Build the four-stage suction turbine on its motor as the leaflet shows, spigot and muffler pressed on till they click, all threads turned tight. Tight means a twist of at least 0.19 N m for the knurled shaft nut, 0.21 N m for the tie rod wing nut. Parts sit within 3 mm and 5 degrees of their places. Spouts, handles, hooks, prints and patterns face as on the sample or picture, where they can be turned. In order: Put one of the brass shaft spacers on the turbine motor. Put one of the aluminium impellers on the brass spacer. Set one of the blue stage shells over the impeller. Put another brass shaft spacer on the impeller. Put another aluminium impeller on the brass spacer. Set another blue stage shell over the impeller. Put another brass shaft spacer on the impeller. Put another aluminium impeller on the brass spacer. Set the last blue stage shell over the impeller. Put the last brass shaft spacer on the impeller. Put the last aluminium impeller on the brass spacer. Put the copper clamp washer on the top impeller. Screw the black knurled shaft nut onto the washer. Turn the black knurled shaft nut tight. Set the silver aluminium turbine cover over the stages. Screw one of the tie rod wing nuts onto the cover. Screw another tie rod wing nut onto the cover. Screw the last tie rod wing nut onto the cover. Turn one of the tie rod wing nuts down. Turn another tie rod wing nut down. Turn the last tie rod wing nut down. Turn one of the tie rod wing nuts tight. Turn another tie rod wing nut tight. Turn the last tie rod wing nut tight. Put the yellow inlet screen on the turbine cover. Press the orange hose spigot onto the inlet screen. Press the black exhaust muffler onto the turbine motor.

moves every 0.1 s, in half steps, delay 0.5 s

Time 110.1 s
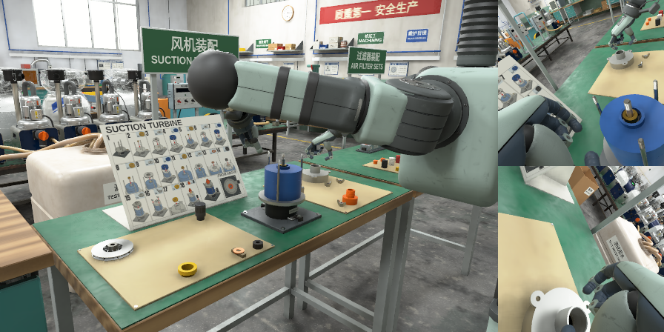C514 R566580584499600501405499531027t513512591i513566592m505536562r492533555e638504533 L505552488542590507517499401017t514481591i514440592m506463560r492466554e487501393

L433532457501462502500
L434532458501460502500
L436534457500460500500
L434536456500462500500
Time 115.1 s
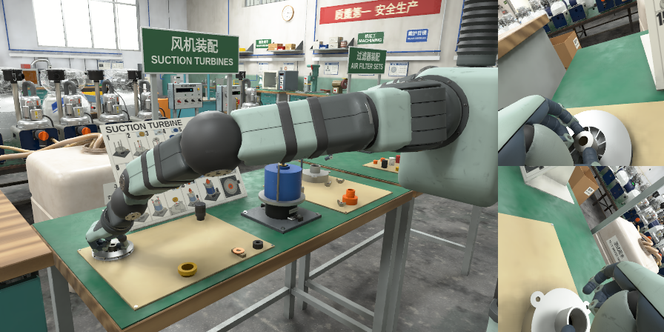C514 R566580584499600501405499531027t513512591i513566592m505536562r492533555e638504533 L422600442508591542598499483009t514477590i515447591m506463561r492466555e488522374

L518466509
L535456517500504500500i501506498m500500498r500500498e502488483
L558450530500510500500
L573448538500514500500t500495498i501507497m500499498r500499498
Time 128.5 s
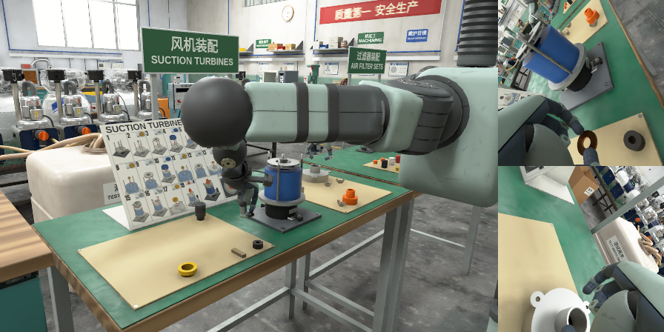C514 R566580584499600501405499531027t513512591i513566592m505536562r492533555e638504533 L502580453500600500472500404011t514478591i515446592m506463554r491464548e490510363

L531448560500462500500e504454593
L536454569500462500500
L541462575502464499500
L544472581500466500500
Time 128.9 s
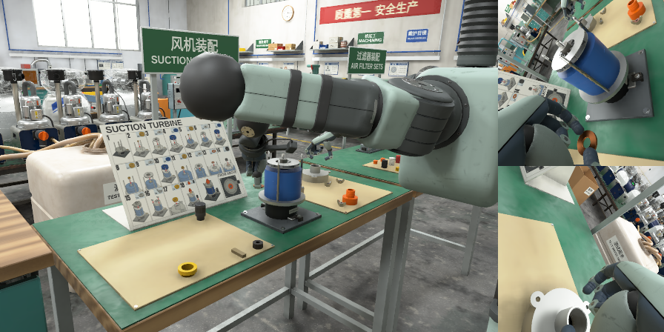C514 R566580584499600501405499531027t513512591i513566592m505536562r492533555e638504533 L507566464500600500498500400011t514478591i515446592m506463554r491464548e488503373

L543482584500472500500
L541492578500480500500
L535500564502488499500e538500580
L523504543502494499500
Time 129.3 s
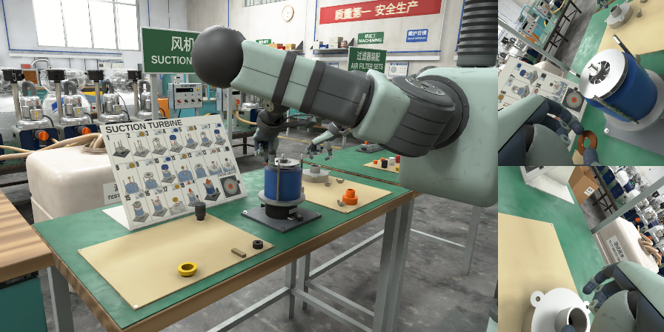C514 R566580584499600501405499531027t513512591i513566592m505536562r492533555e638504533 L514556477500600500524500403011t514478591i515446592m506463554r491464548e489493392

L513504525
L506500511
hold
hold
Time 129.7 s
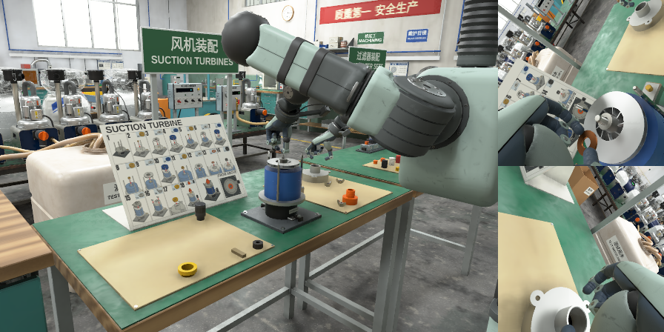C514 R566580585499600501405499531027t513512591i513566592m505536562r492533555e638504533 L522553494500600499541499409011t514478591i515446592m506463554r491464548e498484416

hold
hold
hold
L498498494500498500500
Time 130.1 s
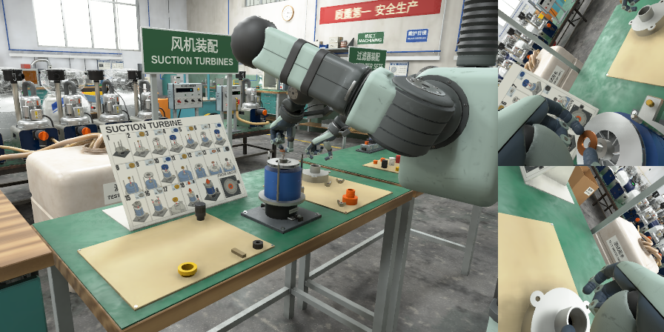C514 R566580584499600501405499531027t513512591i513566592m505536562r492533555e638504533 L525554500500600500543499410011t514478591i515446592m506463554r491464548e502485424

hold
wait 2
L499500496
L499504496499502496500
L499506496498502494500
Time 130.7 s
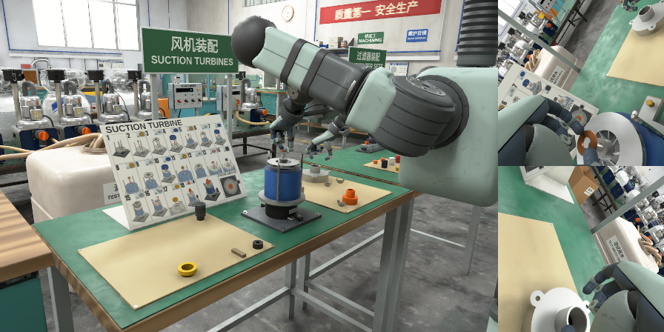C514 R566580584499600501405499531027t513512591i513566592m505536562r492533555e638504533 L525554500500600500543500410011t514478591i515446592m506463554r491464548e502485424

L499508498
L500510497
L500510497
L500506497
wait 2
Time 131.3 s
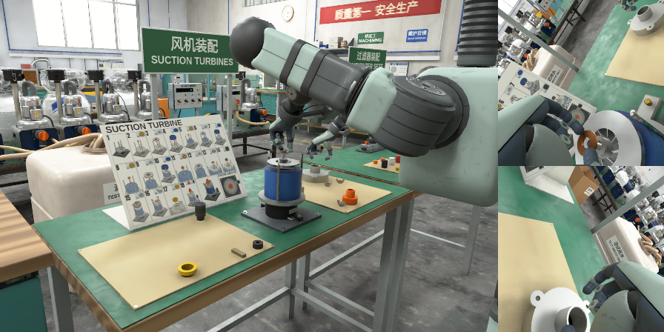C514 R566580584499600501405499531027t513512591i513566592m505536562r492533555e638504533 L525555499503600499542498409011t514478591i515446592m506463554r491464548e502486423

hold
L500506497
L500510497
L500512497
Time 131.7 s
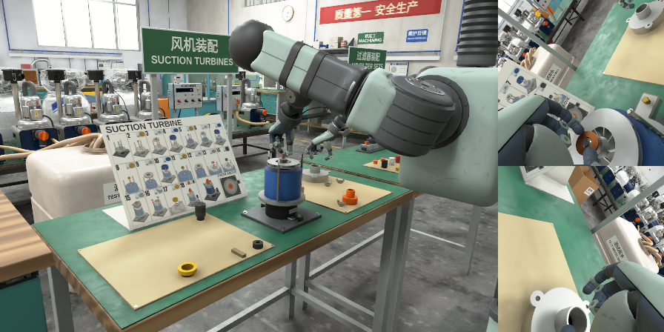C514 R566580584499600501405499531027t513512591i513566592m505536562r492533555e638504533 L525557500503600498542497409011t514478591i515446592m506463554r491464548e501487423

L502510496
L502508496
hold
hold
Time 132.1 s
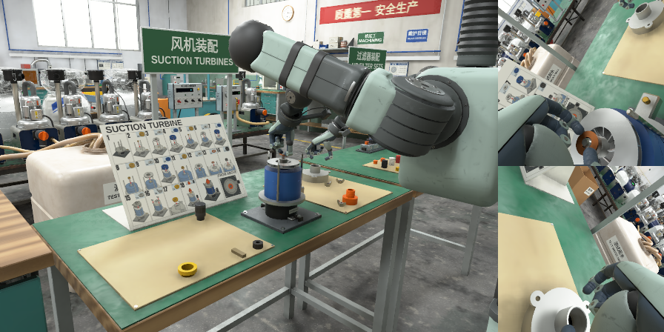C514 R566580584499600501405499531027t513512591i513566592m505536562r492533555e638504533 L525557500503600498542497410011t514478591i515446592m506463554r491464548e501487423

Ri500501501m500500501
Rt501497506i501506507m499501510
Rt502489512i502514513m499509528
Rt502482512i504519511m499534540
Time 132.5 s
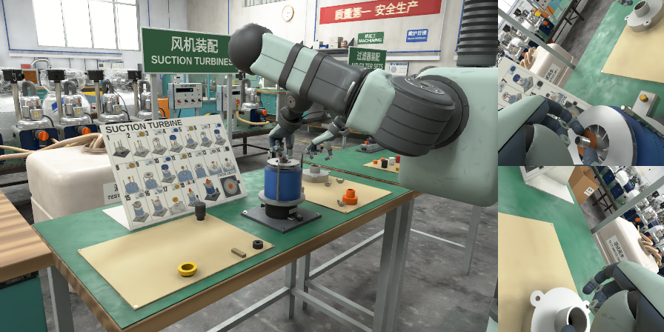C514 R566580584499600501405499531027t513512591i513566592m505536562r492533555e638504533 L525560500503600499542497410011t514478591i515446591m506463554r491464548e501488424

Rt500481507i506515505m501551533
Rt500488502i504507501m501541517
Rt498494500i503503500m501527503
hold
hold
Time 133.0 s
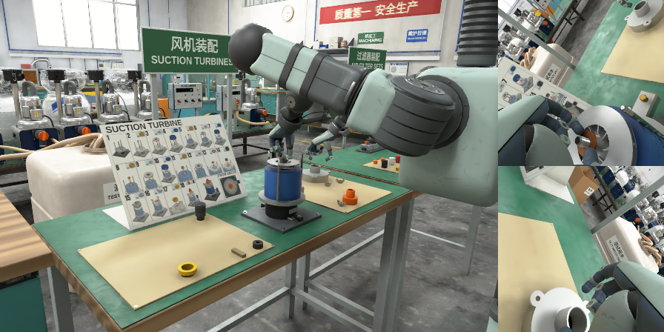C514 R566580584499600501405499531033t514509596i513573599m504536573r492533555e638504533 L525560500503600499542498410011t514478591i515446591m506463554r491464548e501488424

R499498506t500504501i501495501m500495500 Lt500499499i500502499
R498500517t500507501i501492501m500490500 Lt501500500i500501500
R494512531t500510501i500489500m500489500 Lt500501500i500499500
R494522539t500511500i500493499m500490499 L499498496
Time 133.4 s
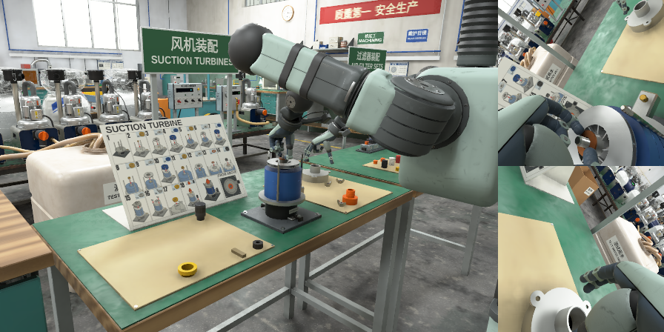C514 R566580584499600501405499531080t514490604i519589604m505584606r492533555e638504533 L525560500503600499542498410011t514478591i515446591m506463554r491464548e501488424

R494534531502500499500t500511500m500490500 L499490496t499502500i500498500
R497540515t500504500i500496499m500495500 L499480496500498500500i500498500
R500536503t500505500m500495500 L498474486t499505500i499494500m500501503r500501502
R502524499i500495500m500498500 L494476471500496500500i499494500m500500505r500501504
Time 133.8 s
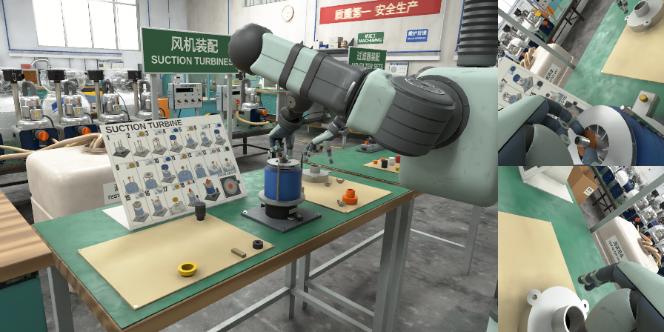C514 R566580586499600501405499531078t513493604i520583606m505584606r492533555e636505533 L525560499503600499542497410011t514478591i515445591m506463554r491464548e501488424

R502510496t500506500i500499500m500498500 L486484452500490500500m500500505r501502505
Rt500501500i500499500 L479492437500484500500m500500505r501501504
Rt500504500i500498500m500497500 L477506431501474502500r500501504e496474467
Rt500499500i500499500m501500500 L478520430501466502500e510462481
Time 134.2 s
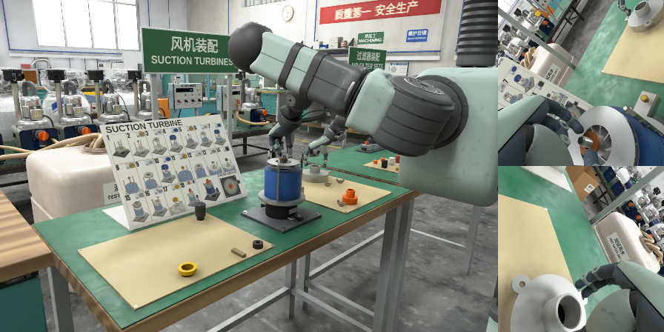C514 R564587593500600501405500531056t513505604i520575605m505572605r492533555e628511533 L525558499503600498543497410013t514479591i515444591m506463554r491464548e501487423

Rm500501500 L483528439500462500500e522458498
Rm500501500 L485532447500462500500e522472511
L487536453498462501500m500500501e525482524
L487538456498462501500e527486532
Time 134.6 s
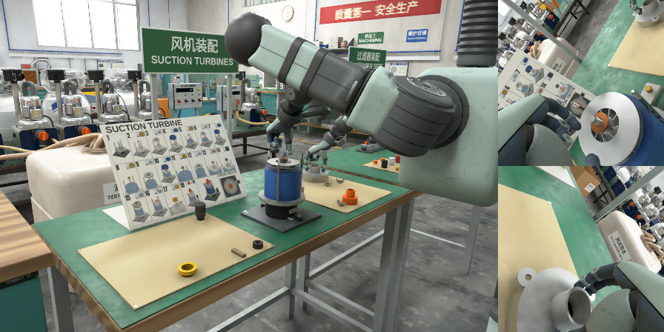C514 R565590593500600501405499531049t513509605i520571605m505570605r492533555e627514533 L522555491503600498549497413020t513484591i514438591m506463560r492466553e499484417

L488538458498460501500e531486537
L487536459501460502500e533490540
L488538461501462502500e535494542
L488540461501462502500e534498544
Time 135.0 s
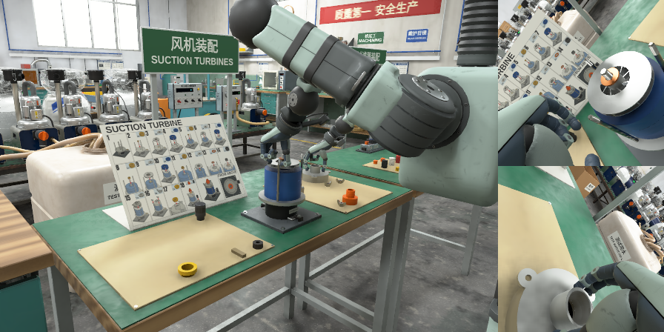C514 R565590593500600501405499531049t513509605i520570605m505570605r492533555e627514533 L518560479503600500569498428020t513484591i514438591m506463562r491466555e503476415

L490544459498462501500e538504546
L488546458498462501500e529514544
L486550455500462500500e511532538
L485554450500464500500
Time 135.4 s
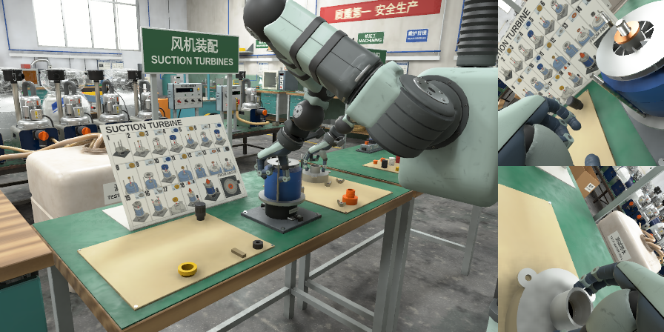C514 R565590593500600501405499531049t513508605i520570605m505570605r492533555e627514533 L515568470502600499586498450020t513484591i514438591m506463562r491466555e509473422

L485556450500472500500
L486550455500480500500
L489536465
L494524474500496500500
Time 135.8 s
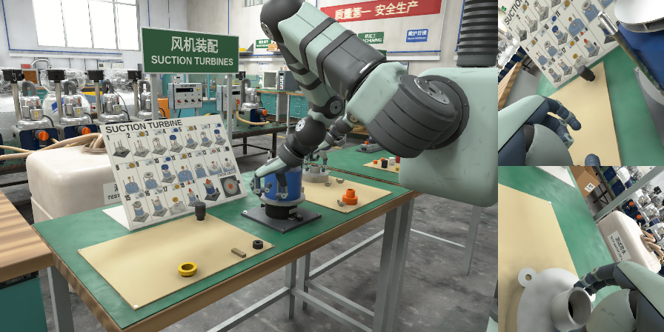C514 R565590593500600501405499531049t513508605i520570605m505570605r492533555e627514533 L513577462501600499597499475020t513484591i514438591m506463562r491466555e516474431

L498512486
hold
hold
hold
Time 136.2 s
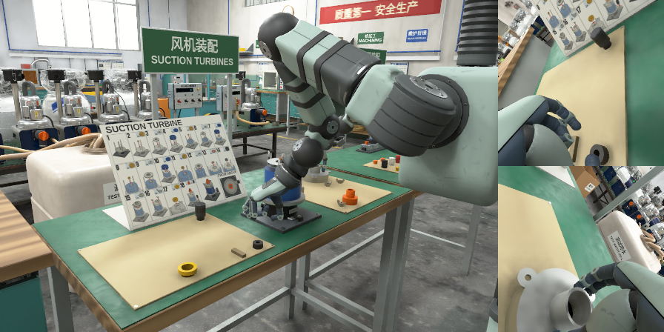C514 R564590593500600501405499531049t513508605i520570605m505570605r492533555e627514533 L510588453501600499600499495020t513484591i514438591m506463562r491466555e515483437

hold
L496508495t501498500i500501500
L492520491t501494498i501505498m500500498r500500499
L490536488t501498499i500502499m499500500r501500500
L490544488t500494498i500506498m500500498r500500498
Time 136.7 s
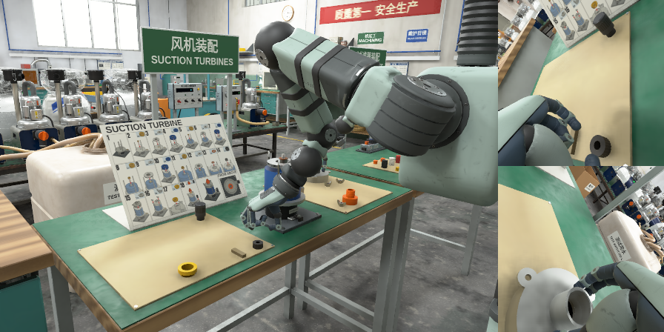C514 R565590593500600501405499531049t513508605i520570605m505570605r492533555e627514533 L509592450501600499600499497020t513484591i514438591m506463562r491466555e513486437

L494540492t500502501i499498501m500500501r500500501
L499528496
L502514499r500500501
hold
L500500497
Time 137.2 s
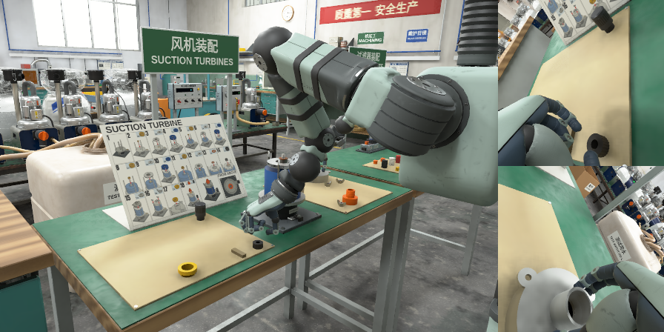C514 R565590593500600501405499531049t513508605i520570605m505570605r492533555e627514533 L507596449501600499600499497015t514480590i515441590m505463561r491466555e512489438

hold
hold
Le487514490
Le473522481
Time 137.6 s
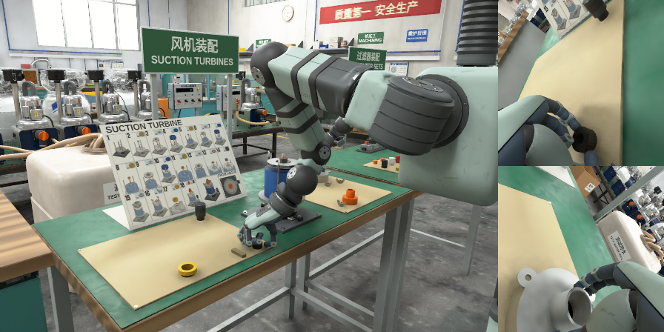C514 R565590593500600501405499531049t513508605i520570605m505570605r492533555e627514533 L507602448501600499600499497017t514481591i514439591m505463562r491466556e512495440

Lt500498500i500501500e467528476
Lt500495500i500505500
Le504500502
Li500505500
Li500505500e512490508
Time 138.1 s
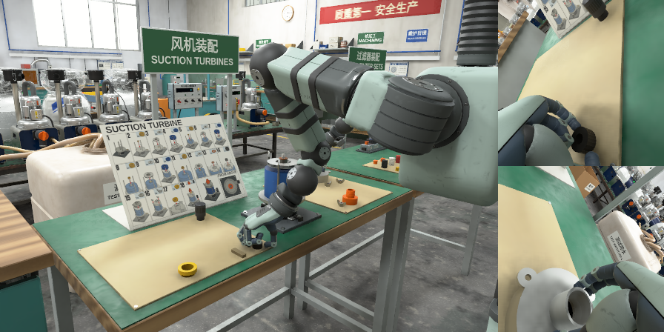C514 R565590593500600501405499531049t513508605i520570605m505570605r492533555e627514533 L507602448501600499600499497018t514482591i514439591m505463562r491466556e511495439

Lt500501499i500502499
Lt500496497i501506497m500500498r500500498
Lt501490496i502509495m500500497
Li502509496r500500497
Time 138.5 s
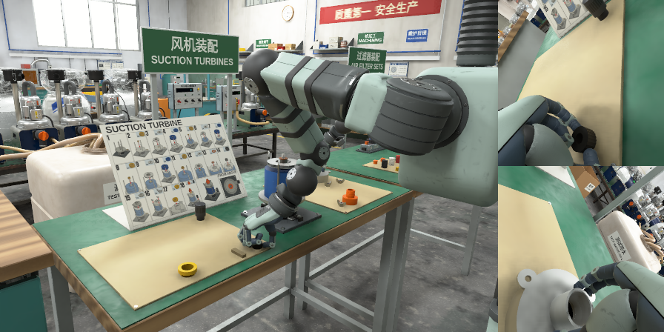C514 R564590593500600501405499531049t513508605i520570605m505570605r492533555e627514533 L507602448501600499600499497012t514478591i514443591m505463562r491466555e508498437

L500498497t502488496i502511496m500500497
L500496497m500500497r500500498
L500488497t502488495r500500498
L503476500m500500497r500500498e517472504
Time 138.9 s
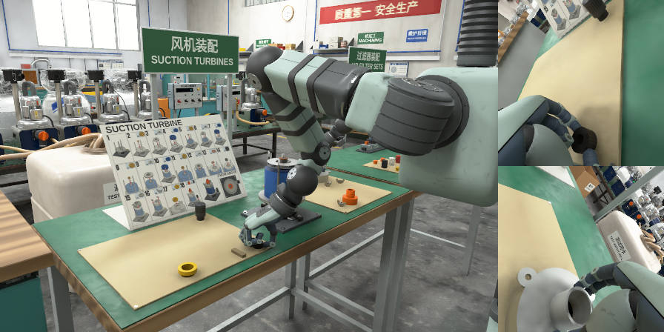C514 R565590593500600501405499531049t513508605i520570605m505570605r492533555e627514533 L507602448501600499600499497011t514478590i515445591m506463561r491466555e509497438

L506454511r500500498e531446506
L509432524e529432494
L514414535i502512494m500500498r500499498e527428483
L517406543e524430475
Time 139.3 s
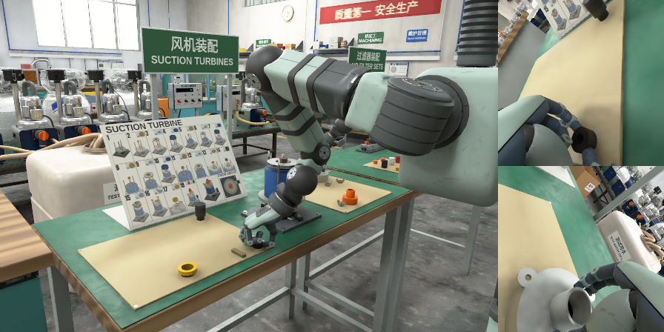C514 R565590593500600501405499531049t513508605i520570605m505570605r492533555e627514533 L507602448501600499600499497010t514477590i515446591m506463558r491466552e509497438

L520404549e519438473
L519404551500500500500t503488495m500499498r500499498e521446475
L520406556
L521410560
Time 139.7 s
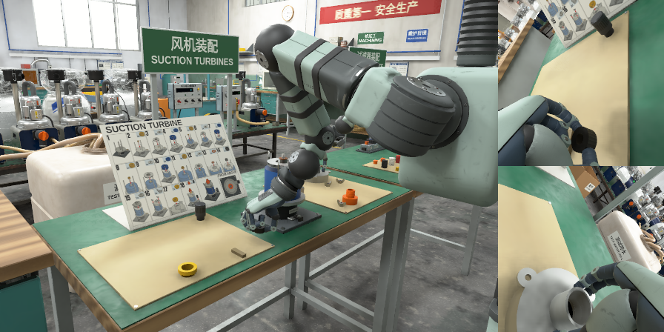C514 R565590593500600501405499531049t513508605i520570605m505570605r492533555e627514533 L508591452501600499600499497010t513477590i515446592m506463555r491466550e514487438

L526420569
L530432579
L533450590
L534466594
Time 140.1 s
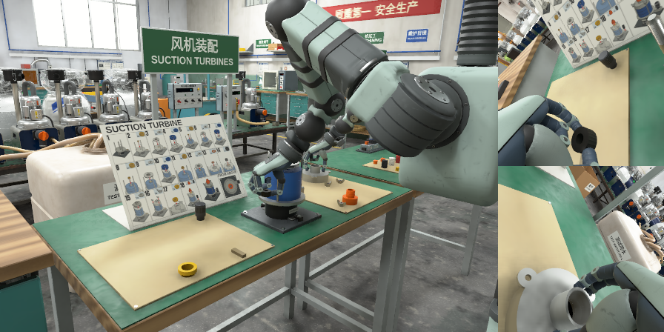C514 R565590593500600501405499531049t513508605i520570605m505570605r492533555e627514533 L512571462501600499600499497010t514477591i515446592m506463553r491465548e518473432

L532484588
L529496575
L519502551
L511502529
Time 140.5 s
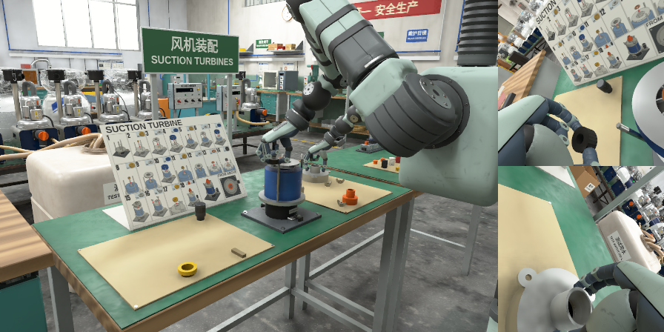C514 R565590593500600501405499531049t513508605i520570605m505570605r492533555e627514533 L517556478500600499600500497010t514477591i515446592m506462552r491465547e528465432

L505500512
hold
hold
hold
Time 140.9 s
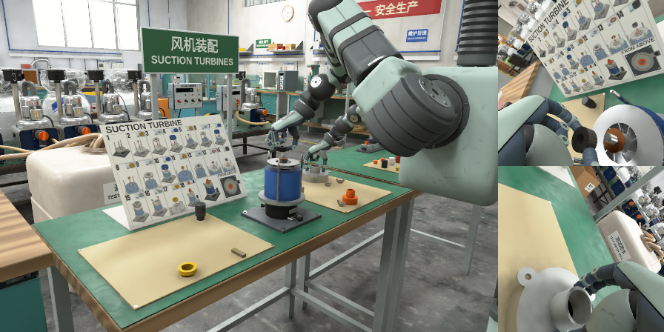C514 R565590593500600501405499531049t513508605i520570605m505570605r492533555e627514533 L524553496500600498600499497010t514477591i515446592m506462552r491465547e540468442

L499502496
L501506494
L502508493
L502508496
L500508497
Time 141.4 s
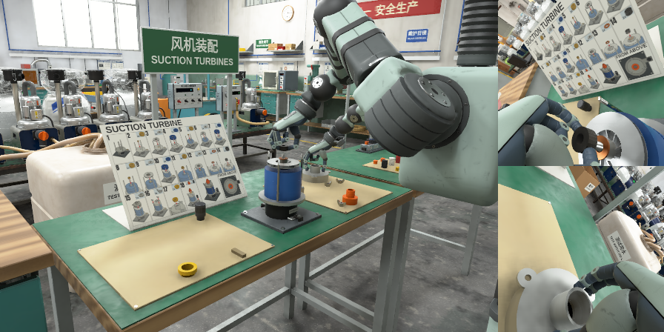C514 R565590593500600501405499531049t513508605i520570605m505570605r492533555e627514533 L524554499500600499600500497010t514477591i515446592m506462552r491465547e543471445

L500508497
L500506497
L500506497
L500508497
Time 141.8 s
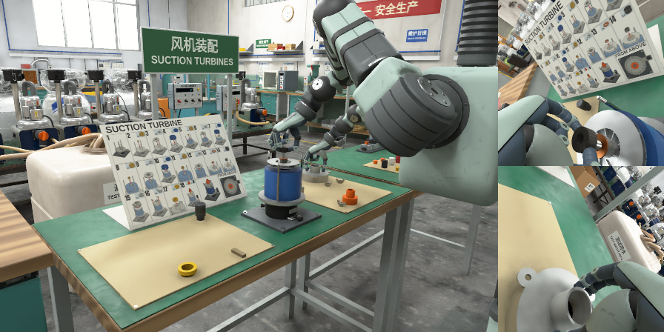C514 R565590593500600501405499531049t513508605i520570605m505570605r492533555e627514533 L525555499500600499600500497010t514477591i515446592m506462552r491465547e543471445

hold
hold
hold
L503498497500522500500
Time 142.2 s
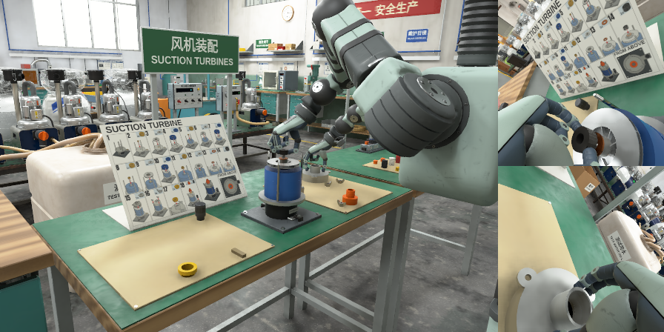C514 R565590593500600501405499531049t513508605i520570605m505570605r492533555e627514533 L525557499500600499600500497010t514477591i515446592m506462552r491465547e543472446

L502498499500548500500
L500498497500578500500e443472454
L500498497500600500500
L500498497500612500500
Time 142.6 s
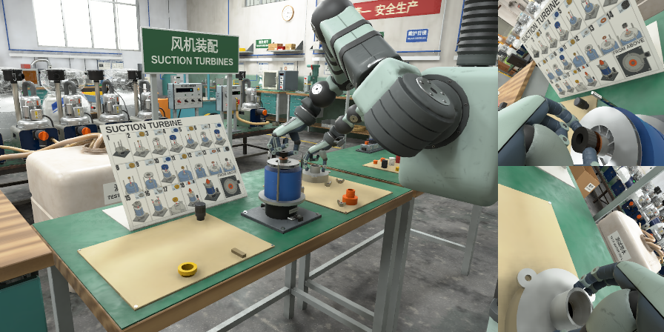C514 R564590593500600501405499531049t513508605i520570605m505570605r492533555e627514533 L525558499500600499600500497010t514477591i515446592m506462552r491465547e542473446

L500498497500614500500
L502498496499614498500
L502498496499614498500
L502498496500614500500
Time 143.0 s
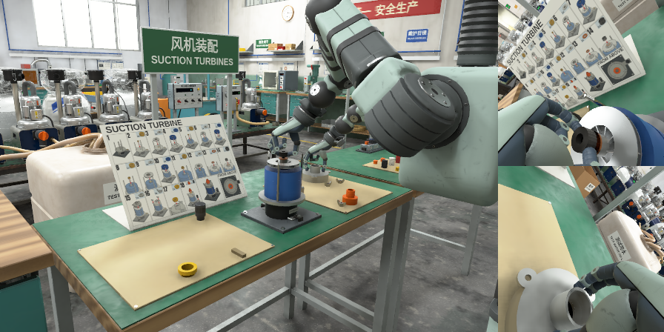C514 R565590593500600501405499531049t513508605i520570605m505570605r492533555e627514533 L524558499500600498594499467010t514477591i515445592m506462552r491465547e536468441

L502498496500614500500e438544466
L502498496499614498500
L502498496499616498500
L500498497500616500500
